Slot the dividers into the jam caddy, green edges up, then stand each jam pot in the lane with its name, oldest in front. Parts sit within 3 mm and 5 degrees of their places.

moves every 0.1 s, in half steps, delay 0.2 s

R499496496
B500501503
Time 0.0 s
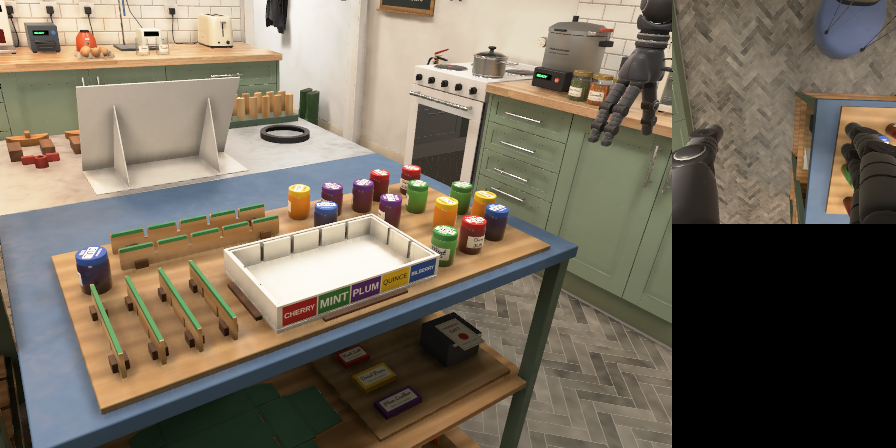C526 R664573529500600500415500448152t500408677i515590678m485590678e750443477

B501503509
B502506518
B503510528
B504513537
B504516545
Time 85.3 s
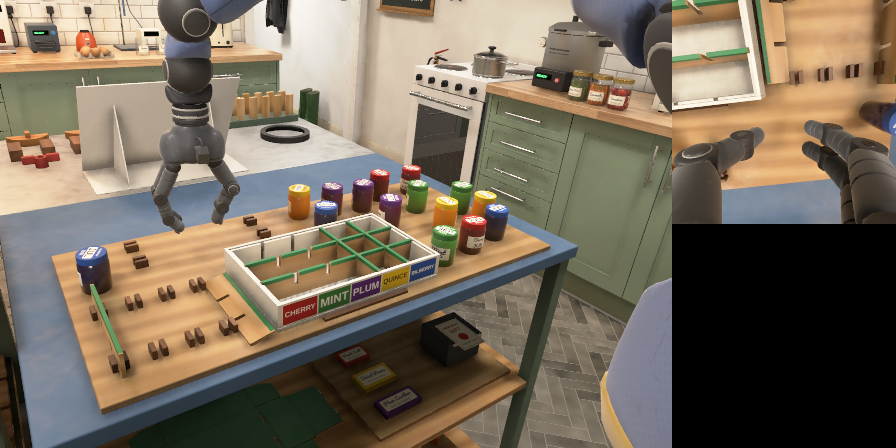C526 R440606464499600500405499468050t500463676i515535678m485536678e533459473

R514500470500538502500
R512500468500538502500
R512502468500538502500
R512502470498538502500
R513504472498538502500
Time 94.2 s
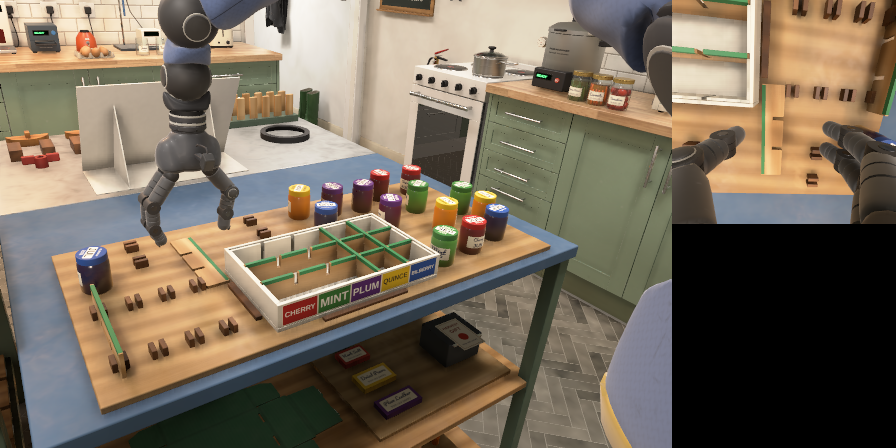C526 R438608461498600497417496444100t500437676i515560678m485560678e534461475

R502498518
R501496508
hold
R502496498
hold
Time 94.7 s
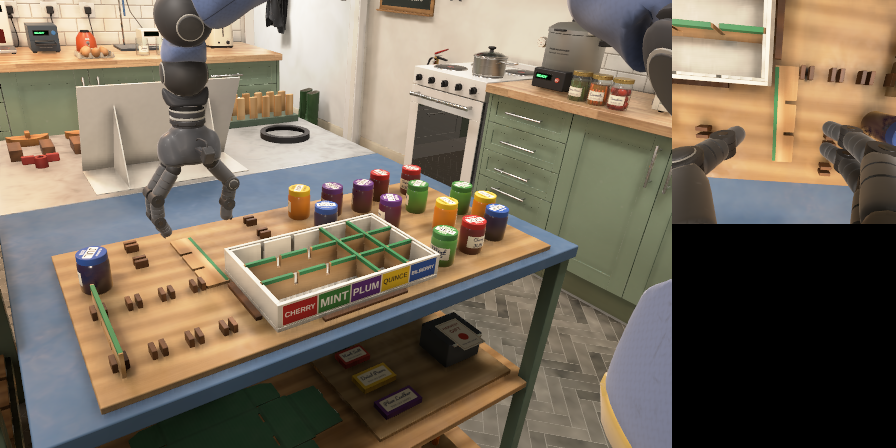C526 R437608469500600500417500444100t500437676i515560678m485560678e531460473

hold
Rt500496502i500505501m500505501
Rt500490503i500515502m500515502
Rt500480502i500519501m500522501
Rt500476499i500519500m500520500
Rt500483498i500516498m500516498
Rt500491498i500512498m500510498
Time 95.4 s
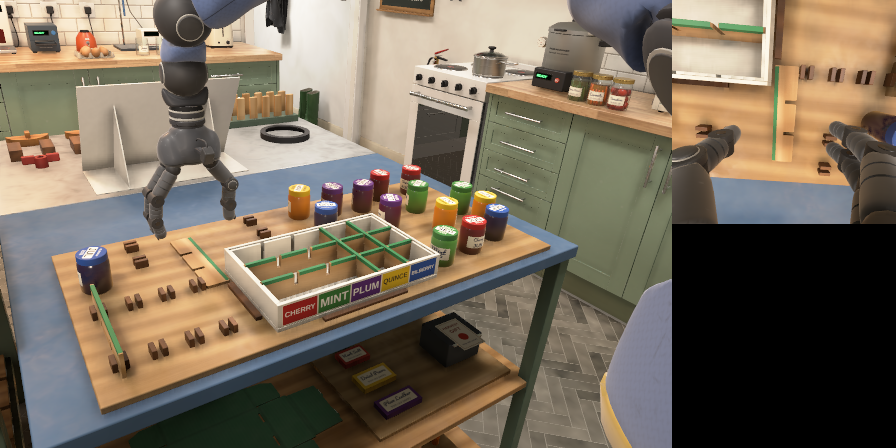C526 R437608469500600500417500444124t500427679i515573680m485574680e531460473

Rt500495499
Rt500497499
Rt500504500i500496500m500496500
R502500498t500512500i500488500m500488500
R502502498t500512500i500488500m500488500
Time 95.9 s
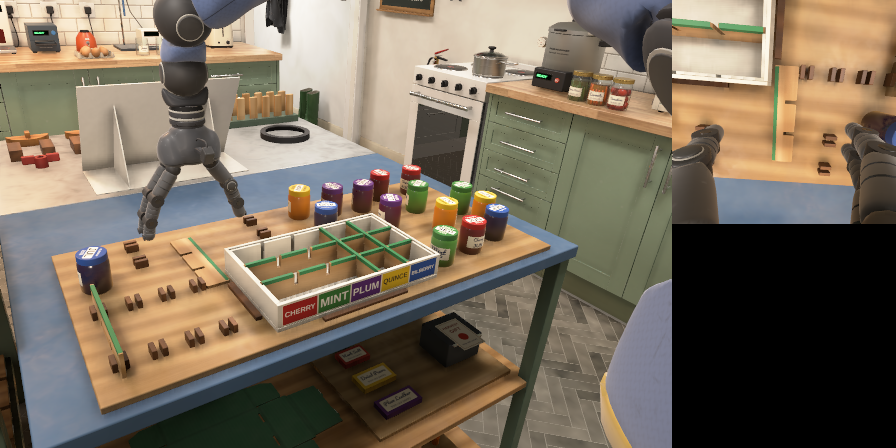C526 R437608469500600500417500444152t500408677i515590678m485590678e531460473

R502504498t500510500i500489500m500489500
R502504498t500507500i500489500m500489500
R504506498t500506500i500489500m500488500
R504504498t500505500i500489500m500489500
R502504500t500506500i500489500m500489500
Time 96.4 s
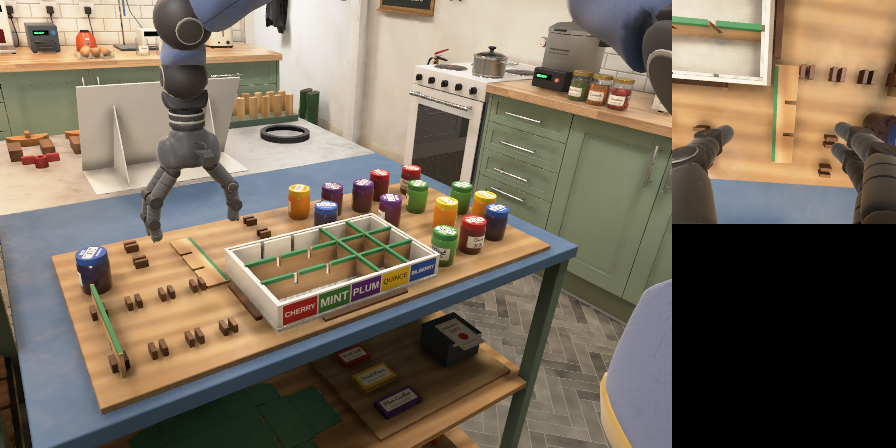C526 R437609469500600500417500444129t500423677i515574679m485575678e530461473

R502504500t500507500i500489500m500488500
R502504498t500508500i500489500m500488500
R502504498t500509500i500489500m500488500
R502504498t500509499i500489499m500488497
R504504498t500509499i500489494m500488492
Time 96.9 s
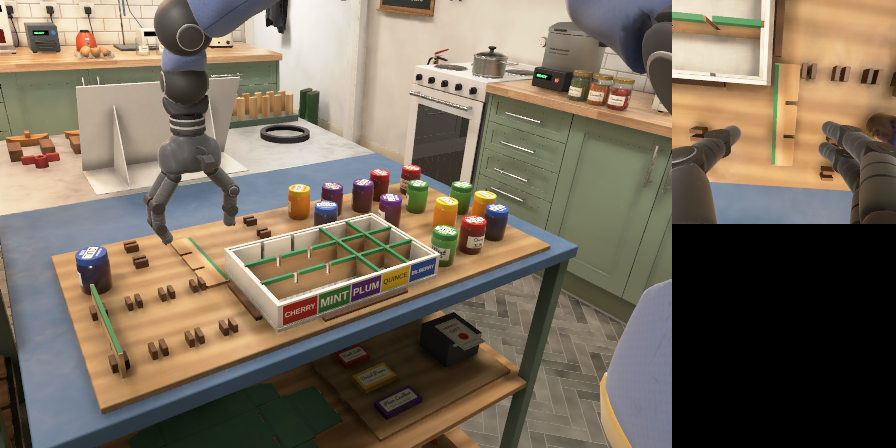C526 R437612469500600500417500444102t500433677i515558678m485557678e529462473

R504504498t500509499i500488489m500489488
R502504498t500509500i500493492m500494492
R502504498t500510499i500495493m500497495
R502504500t500512491
R502504500t500510491i500500499
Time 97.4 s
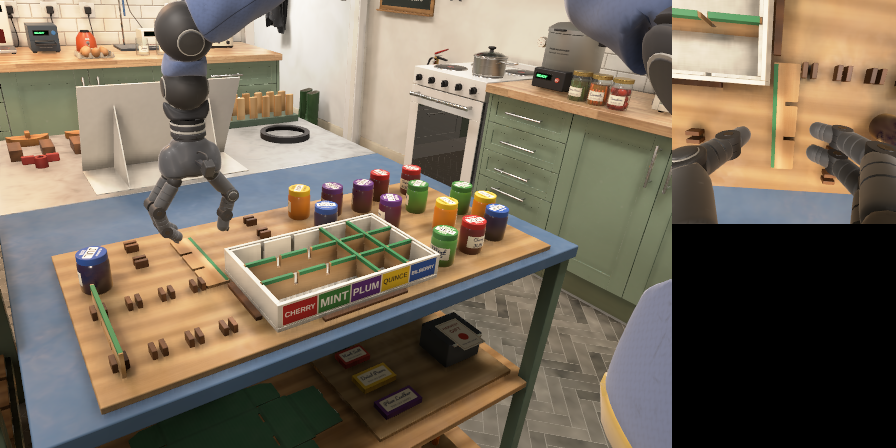C526 R437614469500600500417500444071t500446676i515540669m485539668e528463473

R502504498t500507501i500495498m500495498
R502504498t500499502i500500499m500501500
R502504498t500502496i500501500m500501500
R502504498t500508494i500497499m500497499
R502504498t500501495i500501500m500501500
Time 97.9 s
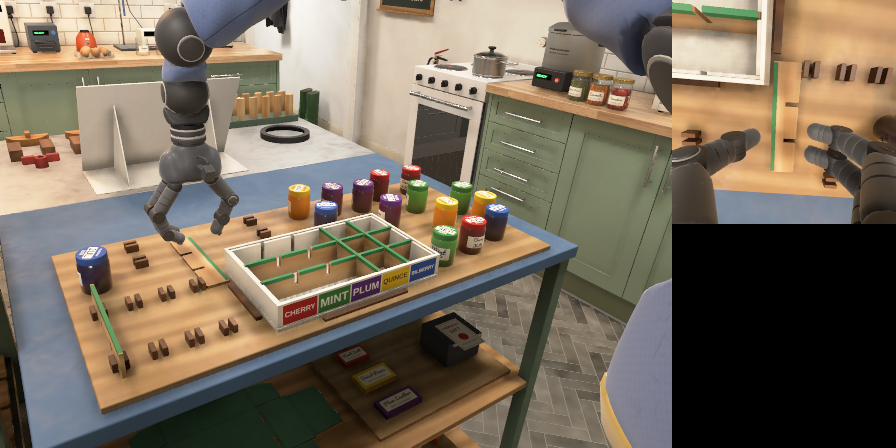C526 R437616469500600500417500444055t500458673i515536666m485536665e528464473

R502504498t500499497i500501500
R502504500
R502504500
R502504498
R502504498
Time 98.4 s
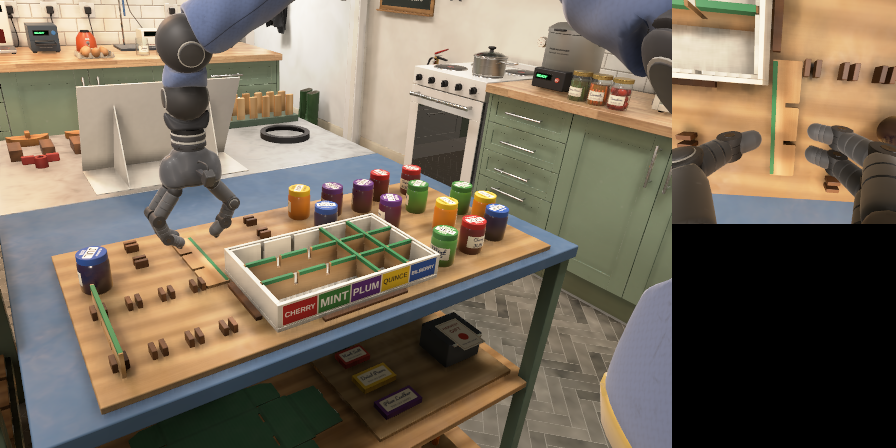C526 R437618469500600500417500444055t500461665i515538666m485538666e527465473

R502504498
R502504498
R504504499
hold
R502498498500498500500
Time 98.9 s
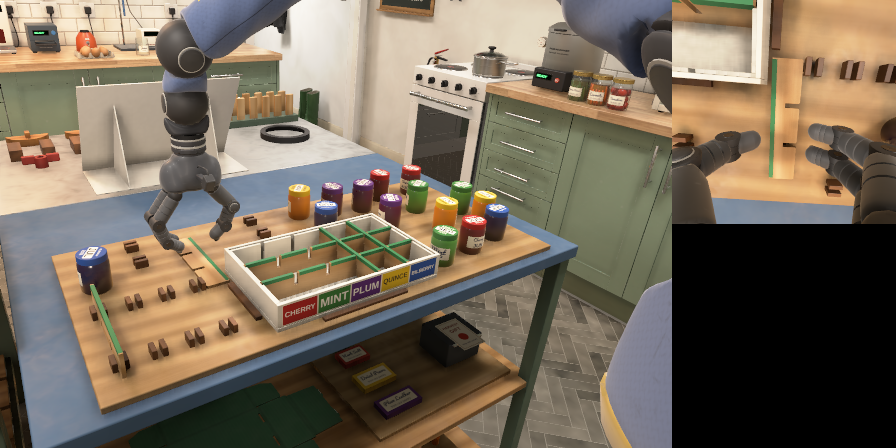C526 R437621469500600500417500444055t500460665i515538666m485538666e526467473

hold
hold
R504512498
R504528498
R502536498
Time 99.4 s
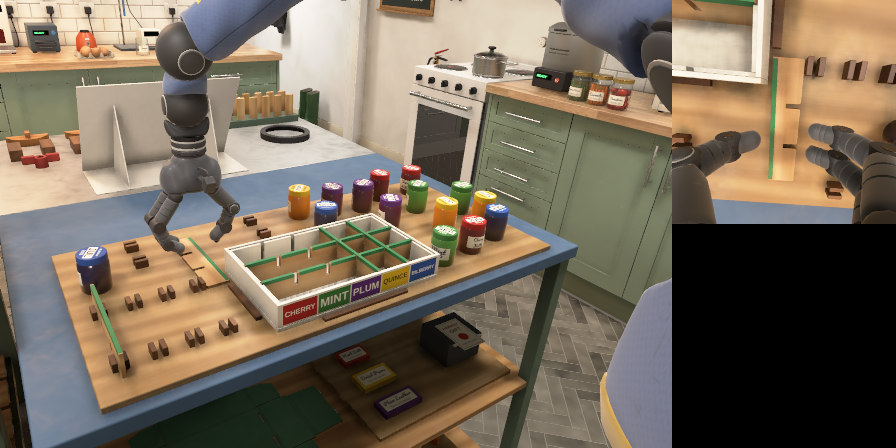C526 R437621469500600500418500443056t500460665i515538666m485538666e525467473

R502532498
R504522498500500502500
R503510496
R503506496
R502510498
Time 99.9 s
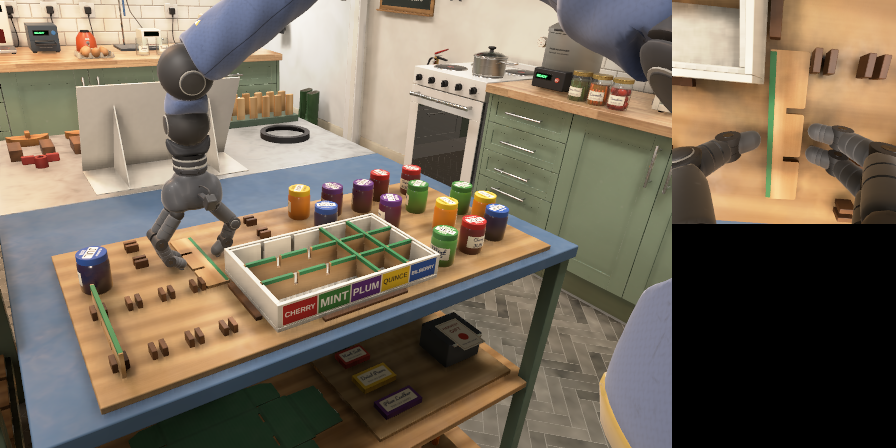C526 R437630469500600500418500443055t500460664i515538666m485538666e522471473

hold
hold
R504510498t500505495i500495494m500495494
hold
hold
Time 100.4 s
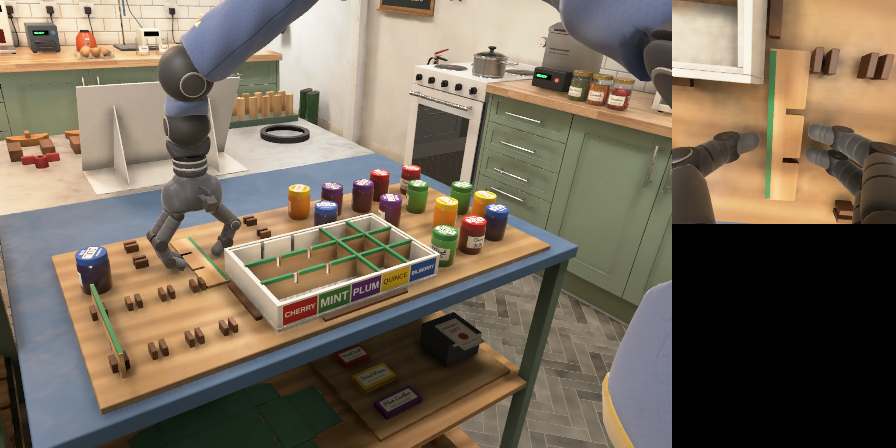C526 R437630469500600500418500443056t500460663i515538666m485538666e521471472

Rt500505499i500496499m500497499
R499498496500500502500i500495500m500495500
hold
Rt500502500i500495500m500495500
Rt500503500i500495500m500495500
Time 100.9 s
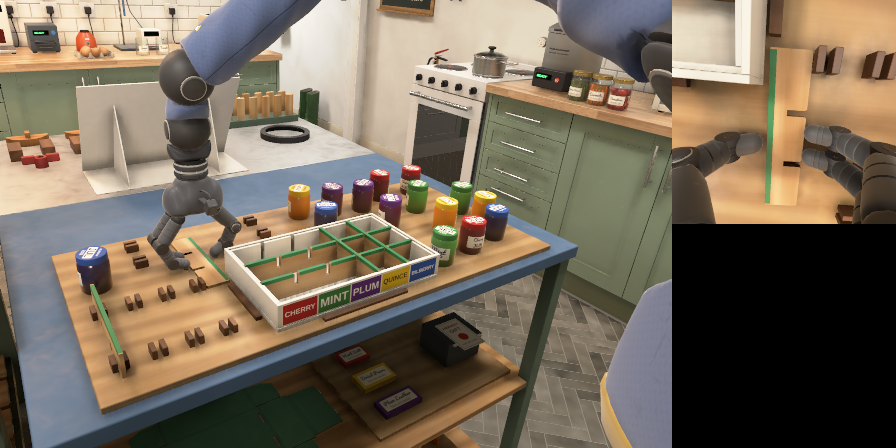C526 R437631469500600500418501443044t500465658i515531660m485531660e521472472

Rt500503500i500495500m500495500
Rt500502500i500499500m500499500
Rt500504499i500499499m500499499
hold
Rt500505499i500497499m500497499
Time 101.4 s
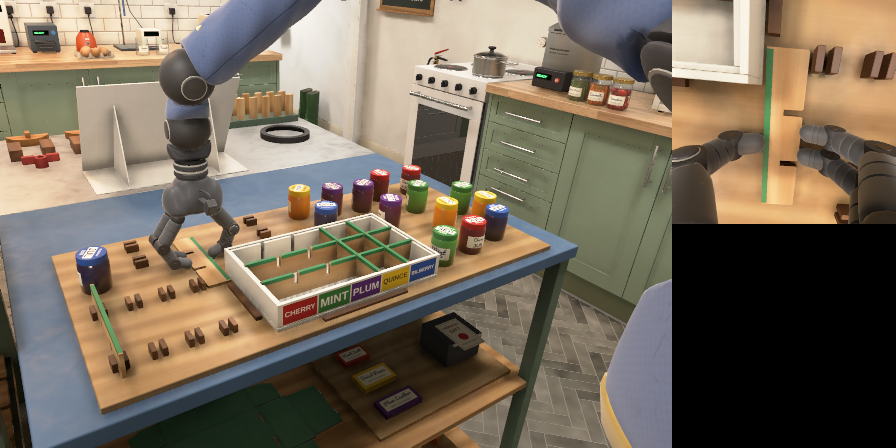C526 R437631469500600500418500443038t500467659i515528660m485527660e522472473

Rt500505499
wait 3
R502492498
R502484498
R502478498
R504476498
R502476498t500505498i500495498m500495498
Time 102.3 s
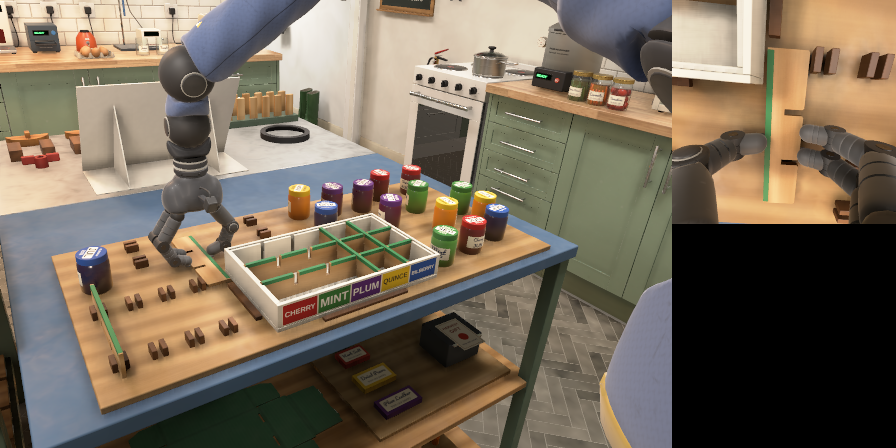C526 R437630469500600500418500443036t500469659i515527660m485527660e522471473

R502476498
R501472496
R499466496
R500460498
R500458498
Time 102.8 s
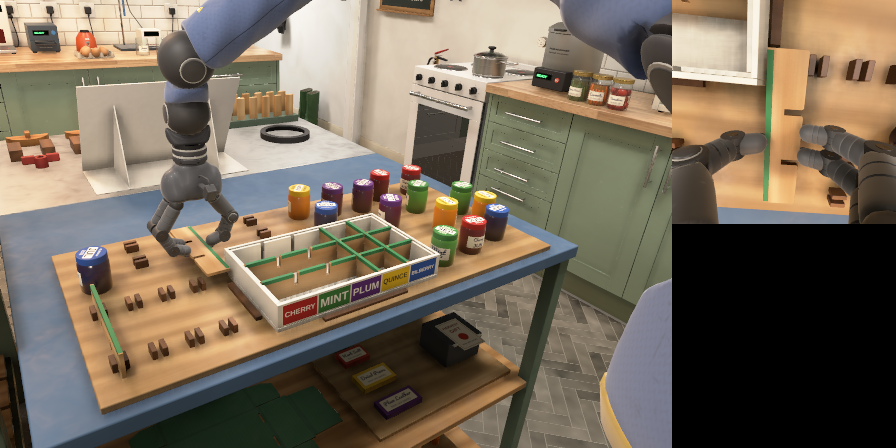C526 R437623468500600500418500443036t500469659i515527660m485527660e525468473

R499456496e499480492
R499456496
R498460496
R499468496
R502482498
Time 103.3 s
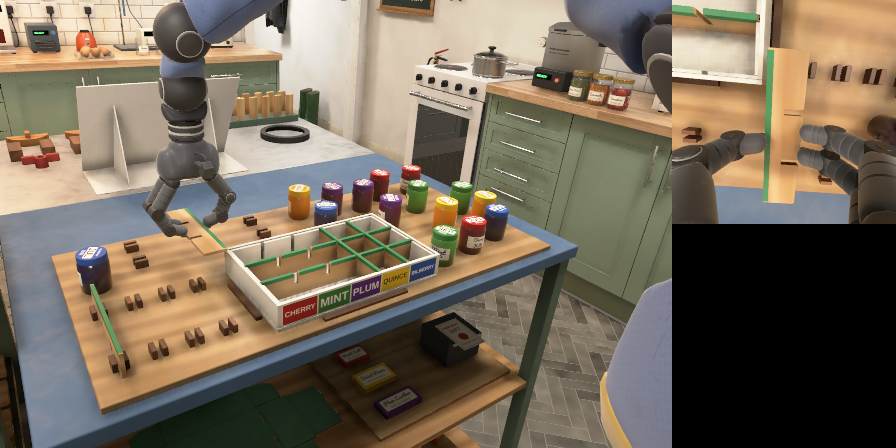C526 R436613468500600500418500443036t500469659i515527660m485527660e527462472

hold
hold
hold
hold
R520494485
R541492473t500506497m500495498
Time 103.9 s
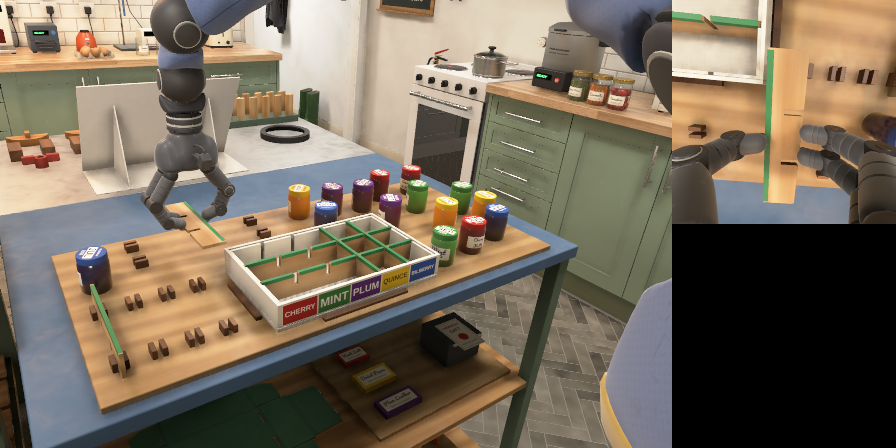C526 R436610468500600500418500443036t500469659i515527660m485527660e528461472

R558492464
R565492459500502500500
R569492457
R569492455
R571494457
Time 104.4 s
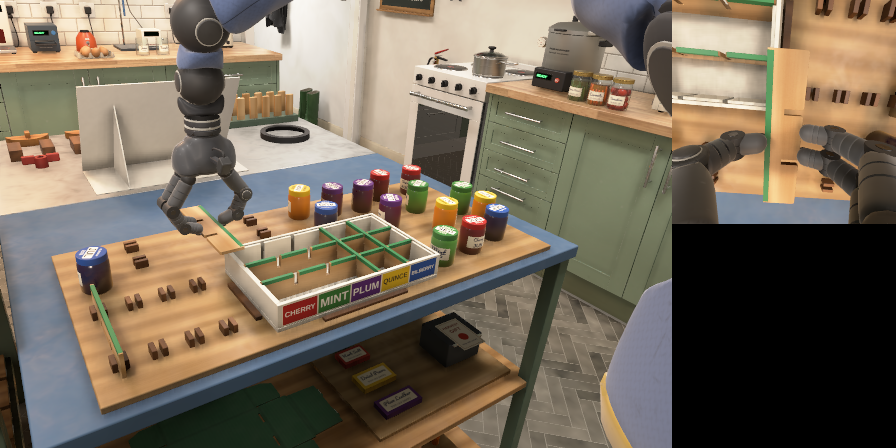C526 R447610461500600501418500443036t500469659i515527660m485527660e538461476

R569494457
R569492455e542508515
R571492455500502498500e542506513
R569492457e542506513
R569492457e539502509
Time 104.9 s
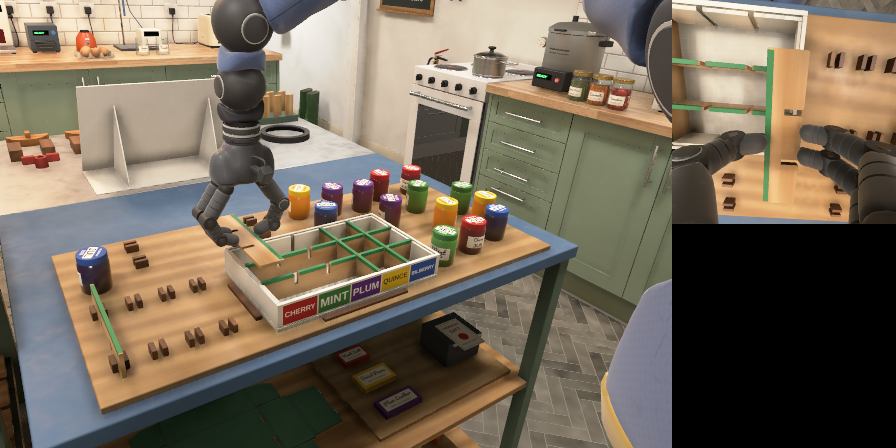C526 R467608448499600501417500444036t500469659i515527660m485527660e555463482

R571492457e537496505
R569494457e533494504
R569494457e531490502
R567498457500502498500e529488502
R550516467
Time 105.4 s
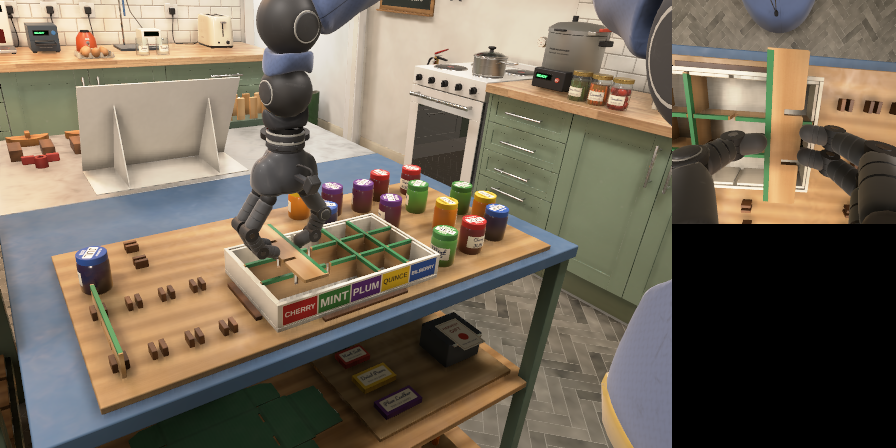C526 R485607437500600501417500444036t500469659i515527660m485527660e565461483

R529536478
R515542490498500498500
R506534497
R504522498
R501512496
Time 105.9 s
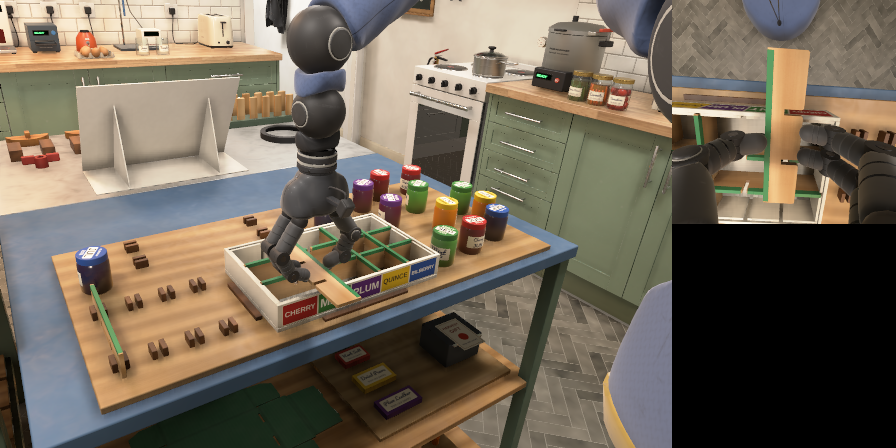C526 R495613431500600500416500445036t500469659i515527660m485527660e566465485

R499506496
R502506498
hold
hold
hold
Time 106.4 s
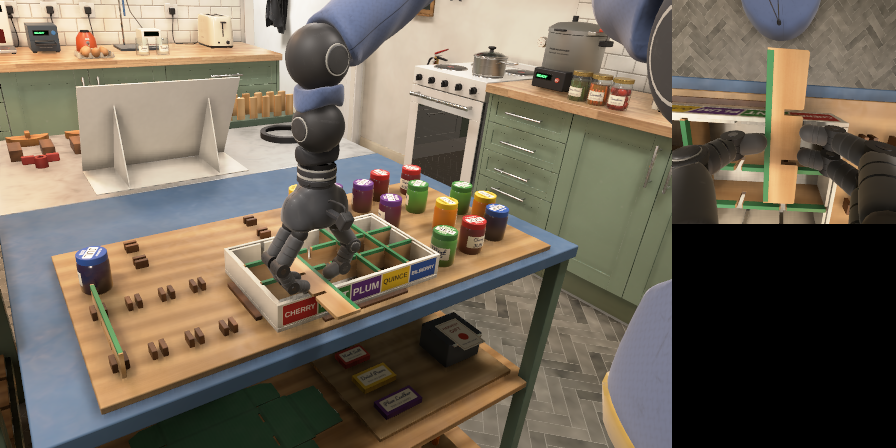C526 R495618431500600500416500445036t500469659i515527660m485527660e565470486

Rt500503499i500498500m500497500
Rt500500501i500499500m500499500
Rt500498500i500502500m500502500
Rt500497500i500503500m500503500
R502498498t500495500i500505500m500505500
Rt500494502i500510504m500510504
Rt500494505i500509506m500510506
Rm500507505
Ri500506505
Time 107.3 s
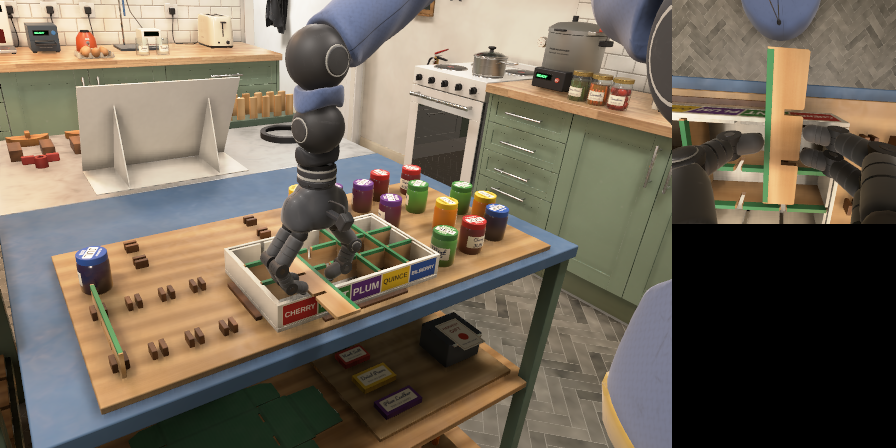C526 R495618431500600500416500445045t500464659i515532661m485532661e565470486

Ri500507505
Ri500508504
Ri500509504
Ri500511504
Ri500512505
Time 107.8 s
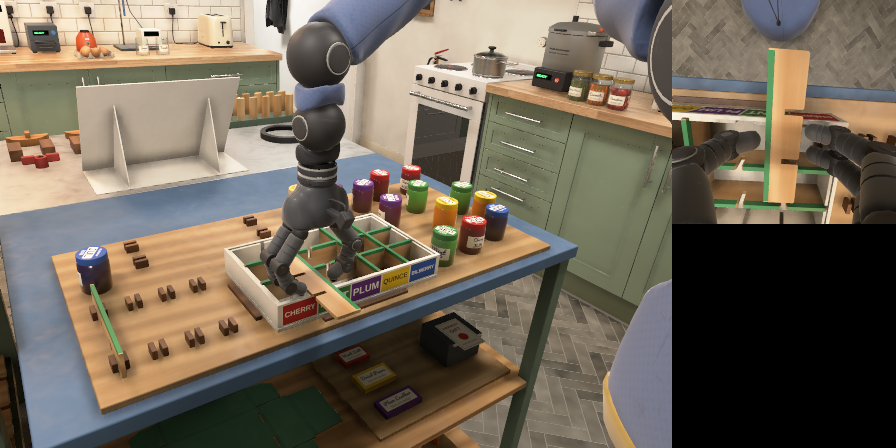C526 R495617431500600499416500445054t500460664i515534664m485539666e565469486

Ri500513505
Ri500513505
Ri500514505
R500504498i500514505
R500496498i500515505
R500480498
R502466498t500500501i500512504
R504456498i500499499
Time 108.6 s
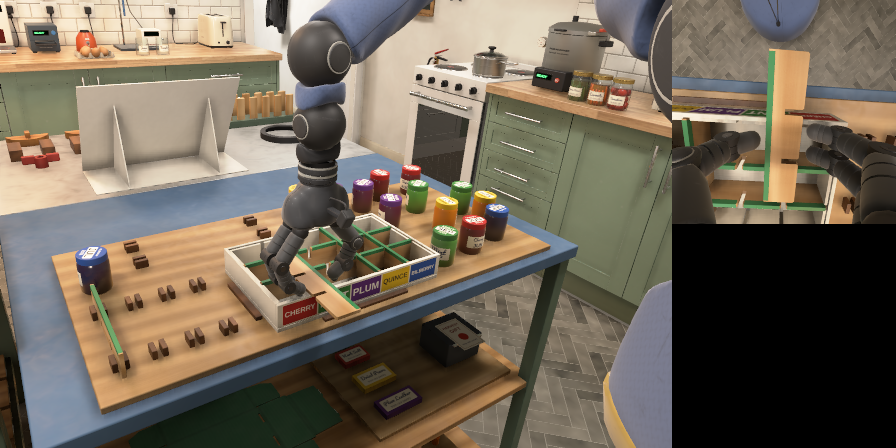C526 R495616431500600499417499445058t500460664i515542668m485539666e566467485

R504448498i500491497
R502448498i500490496
R502454498e512462486
R502464498i500496499e511468489
R500474498
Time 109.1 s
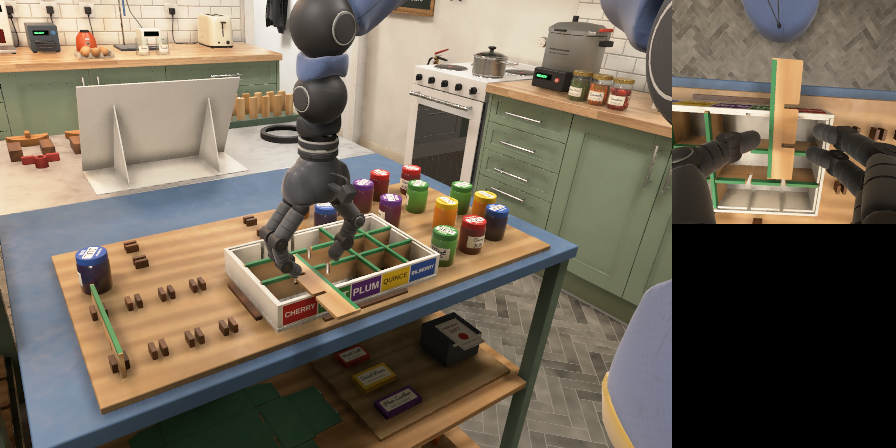C526 R495606431500600500417500445058t500460665i515542667m485539666e568459483

R502488498i500499500
hold
hold
hold
Rt500498502i500502502m500502502
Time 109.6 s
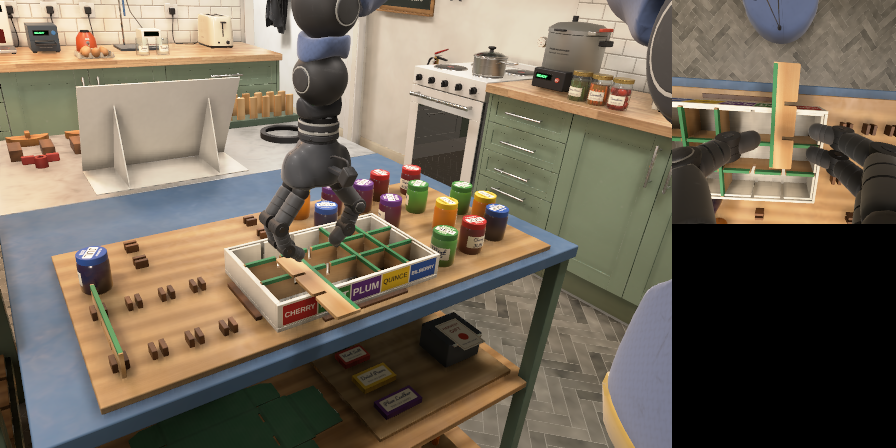C526 R495601431500600500416500445056t500460665i515539666m485539666e570453481

Rt500486509i500514509m500514509
Rt500467514i500532514m500532514
Rt500458511i500539511m500539511
Rt500463503i500534504m500534504
hold
Rt500490497i500512498m500512498
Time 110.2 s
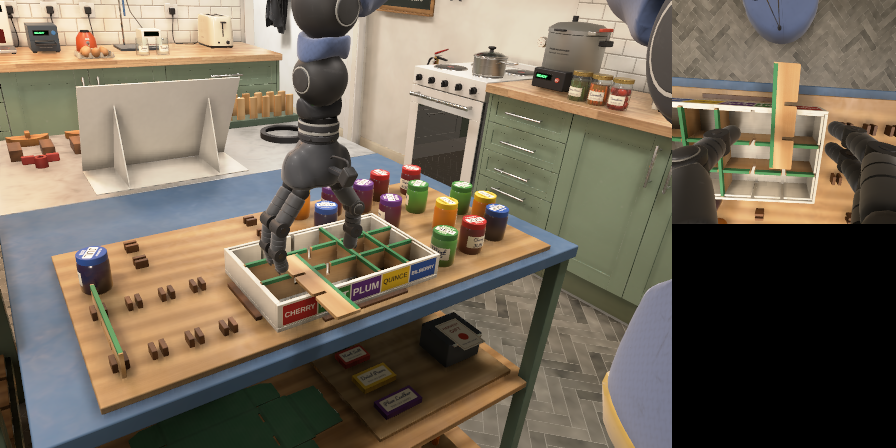C526 R495601431500600500416500445128t500423679i515574680m485574680e570454481

Rt500496499
hold
hold
Rt500510500i500491500m500491500
R505498495t500512500i500488500m500488500
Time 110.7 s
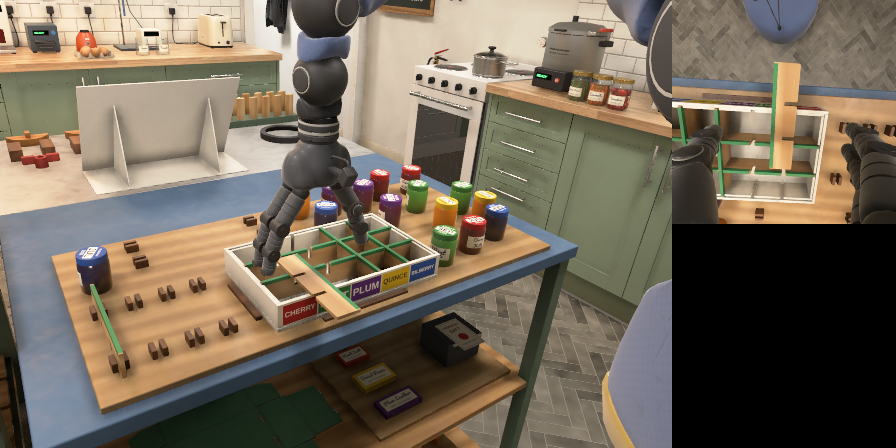C526 R495601431500600500416500445152t500408676i515590678m485590678e570454481

R509498491500500502500t500512500i500488500m500488500
R511496489t500509500i500489500m500489500
R513496488499500504500t500507500i500489500m500488500
R517496488495500507500t500506500i500489500m500488500
R520498485495500509500t500506500i500489500m500489500
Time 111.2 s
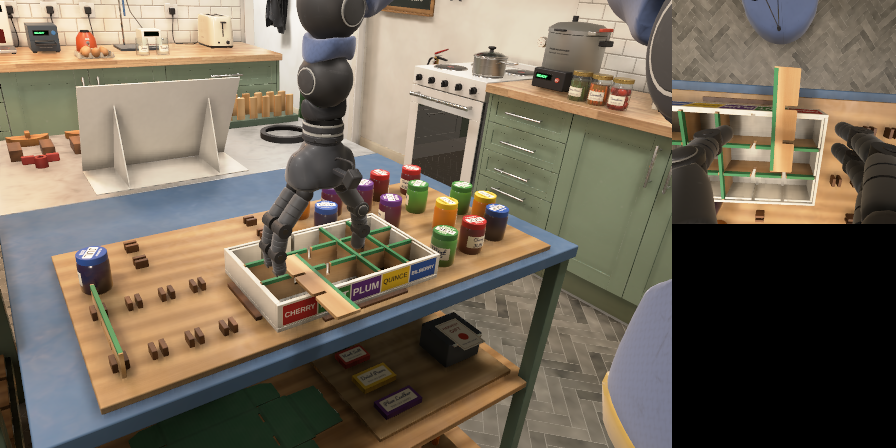C526 R496601430499600500416499445130t500423677i515575678m485574678e571453481

R520496485493500509500t500507500i500489500m500488500
R522498485491500511500t500507500i500489500m500488500
R524498485492500513500t500508500i500489500m500488500
R524496483492500515500t500509500i500489500m500488500
R526496483490500515500t500509500i500488500m500488500
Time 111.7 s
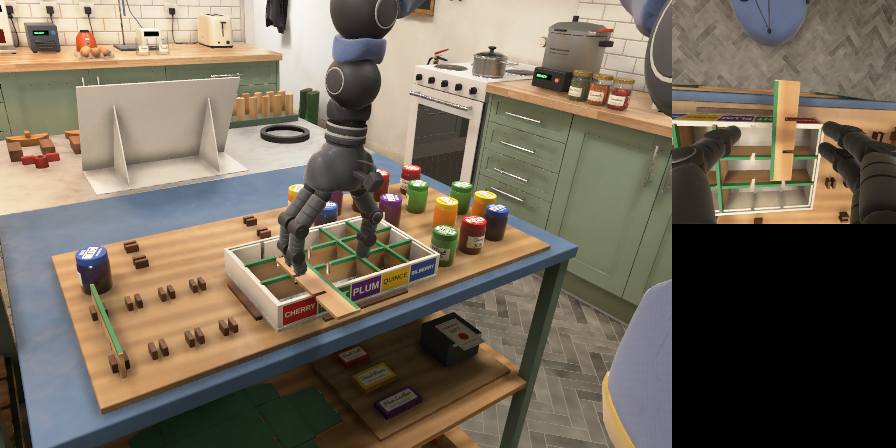C526 R501601426490599494417488445102t500433677i515558678m485556678e581451480

R525498487488500518500t500509500i500488500m500488500
R525498487488500518500t500509500i500488500m500488500
R525498489486500520500t500509500i500488500m500488500
R523498491486500518500t500510500i500488500m500488500e554474479
R519500493488500516500t500511500i500487500m500488500e508450471
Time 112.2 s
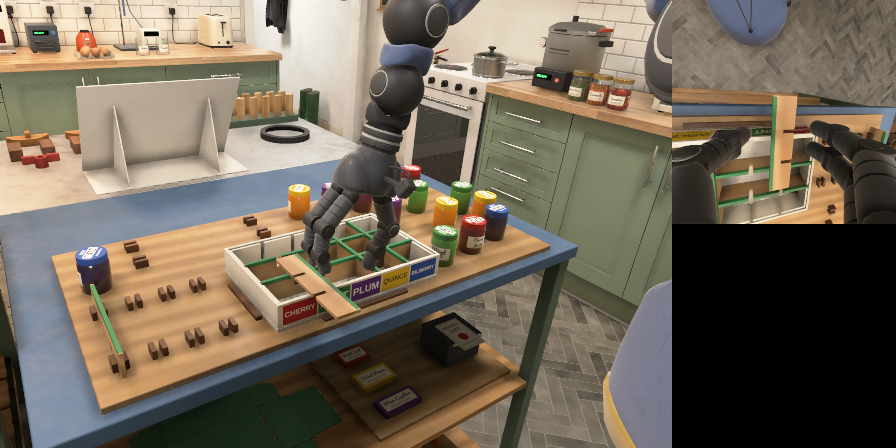C526 R507601422475596484420471447072t500446677i515542678m485539678e597446477

R512500496491500511500t500512500i500493500m500495500e463430464
R508498497493500509500t500512500i500494500m500495500e452438468
R508498497495500509500t500513500i500496500e467462478
R510500499493500511500i500499500m500499500e489484489
R516502500490500517500t500503499i500495499m500496499e518508502
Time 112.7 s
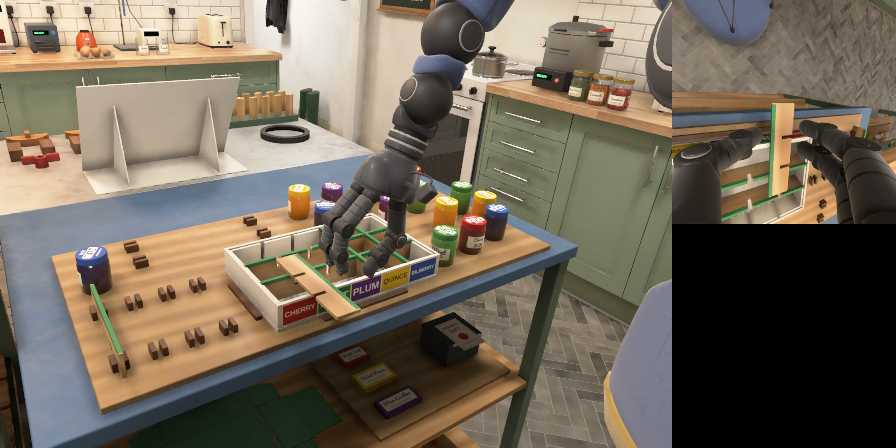C526 R510601421464590476424457451043t500462677i515528678m485528678e597433469

R517504504487500522500t500505500i500499500m500499500
R517506504485500522500t500504499i500497499m500498499
R515510506485500522500t500501500i500501500m500501500
R513512504487500522500t500502500
R511514505487500522500
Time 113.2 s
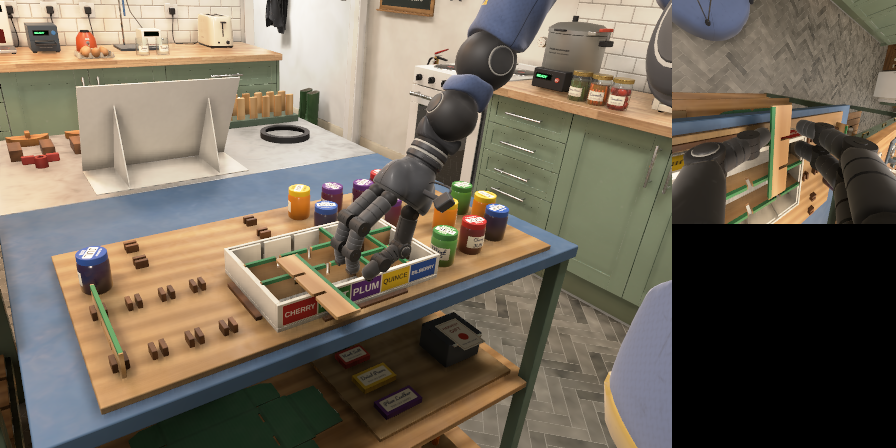C526 R514603422448579466434438457030t500472677i515525678m485525678e604436470

R511514505487500522500
R511514505487500522500
R511516505486500520500
R510516503486500520500
R508516503486500520500
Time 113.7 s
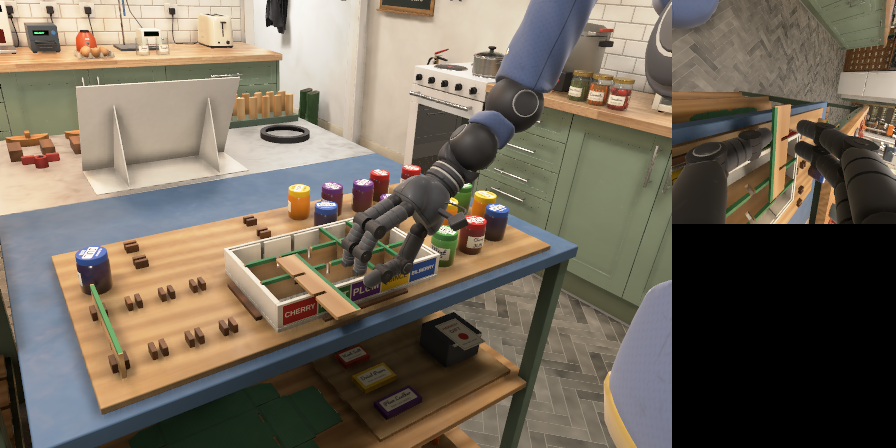C526 R516606424435564458447423465030t500473677i515526678m485526678e609447476

R508516503488500518500
R506516503490500517500
R504514501490502517500
R504514501490502515500
R504512499492500513500
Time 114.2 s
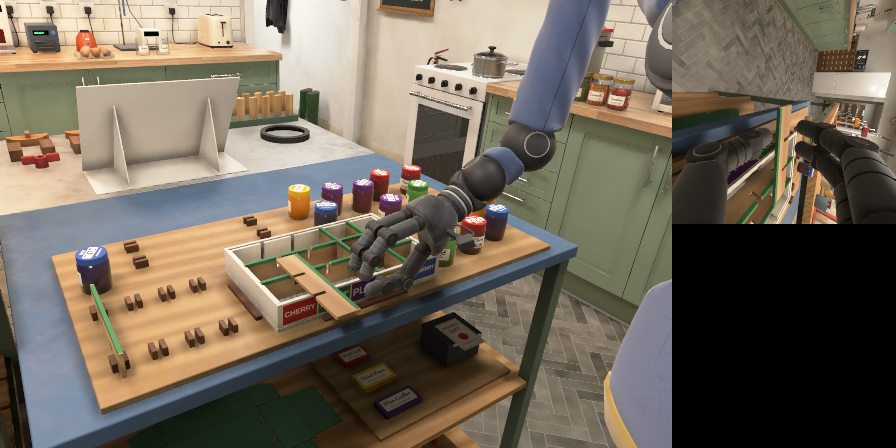C526 R518610425426547452461412474030t500473677i515526678m485526678e608462482

R504510498491500511500
R502510500493500511500
R500508498495500509500
R502506498497500506500
R502502498497500504500
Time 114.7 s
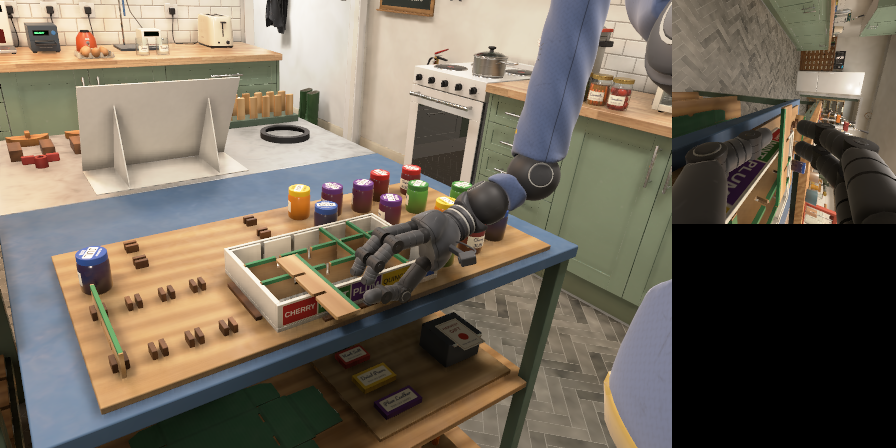C526 R518614425421534449471406481030t500473677i515526678m485526678e605474487

R500500498
hold
hold
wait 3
R491502491
R480504484
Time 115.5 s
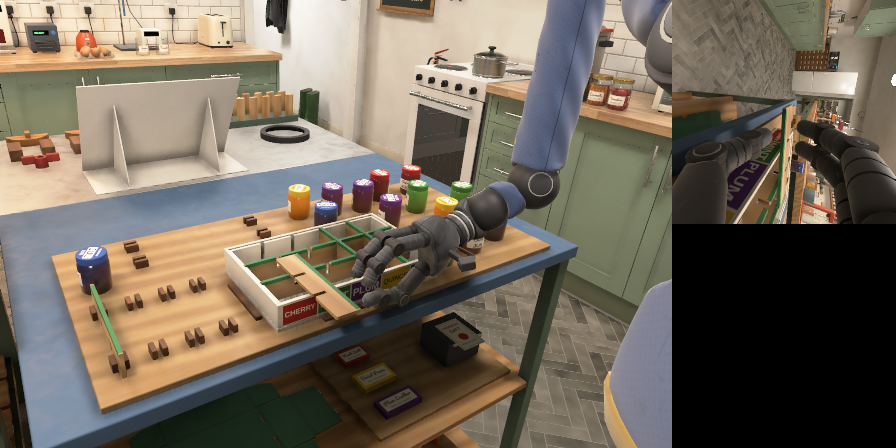C526 R518615425421531448474405483030t500473677i515526678m485526678e604479488

R473506481
R471508481500502500500
R473508481
R475506481
R482502486
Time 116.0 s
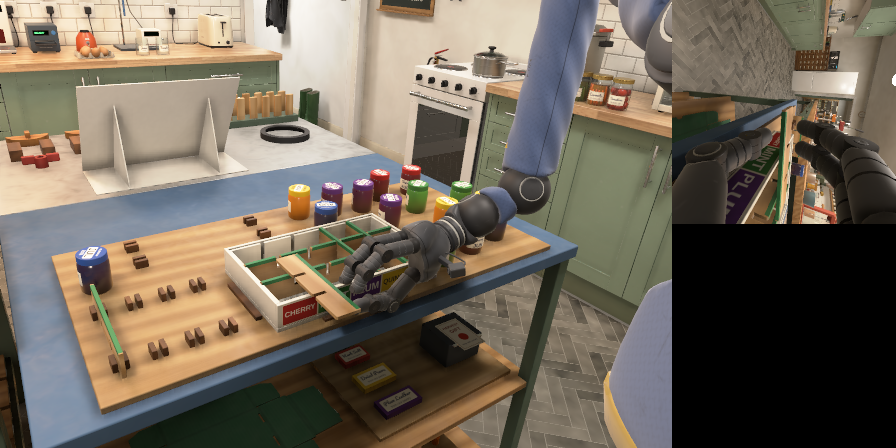C526 R513616422420531448474405484030t500473677i515526678m485526678e602483489

R489500491
hold
hold
hold
hold
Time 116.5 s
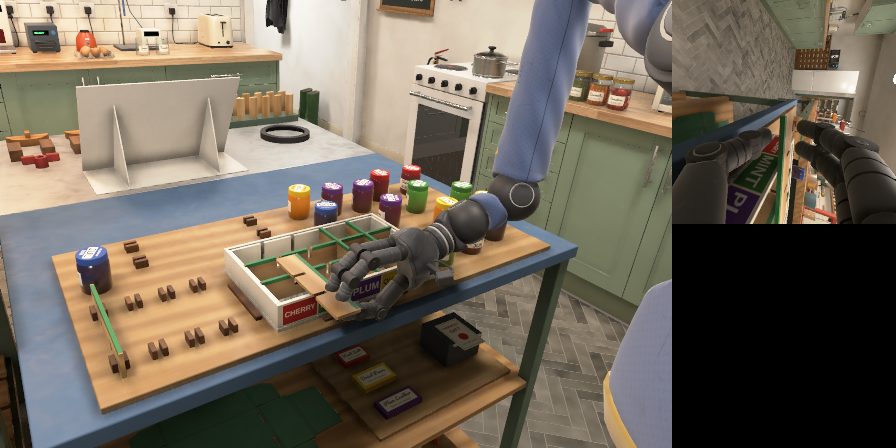C526 R508618419420531448474405484030t500473677i515526678m485526678e600486490

Rt500505500i500496500m500497500
Ri500495500m500496500
Rt500505500m500496500
Rt500505500i500495500m500496500
Rt500505500i500495500m500496500
Rt500505500m500496500
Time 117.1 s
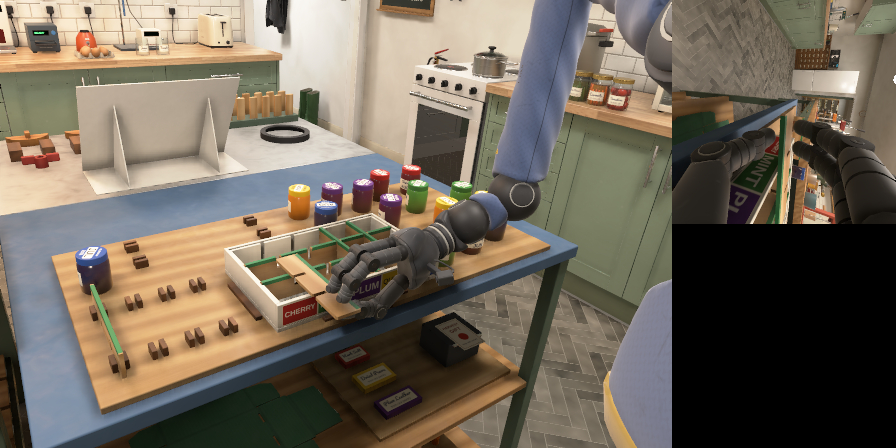C526 R509618419420531448474405484021t500478677i515521678m485522678e600486490

Rt500505500i500495500m500496500
Rt500505500i500495500m500496500
Rt500505500i500495500m500496500
Rt500505500i500495500m500496500
Rt500500499i500499500m500496500
